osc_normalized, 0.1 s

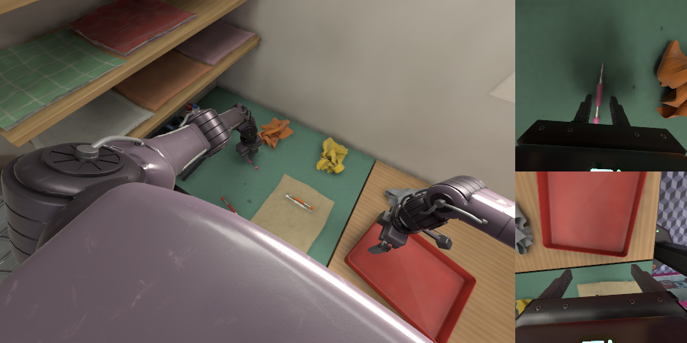R 460 -182 182, 0 0 -100, -100 0 0, 110. L 545 386 30, 1 0 -100, 97 -26 1, 32. Base. Head 35 59. Camera 113 38 839, 41 29 -86, 57 -82 0

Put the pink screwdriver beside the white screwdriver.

[0.000, 0.000, 0.000, 0.000, 0.000, 0.000, -1.00, -0.001, 0.015, -0.032, 0.000, 0.000, 0.000, 0.42, 0.000, 0.000, 0.000, 0.000, 0.000]
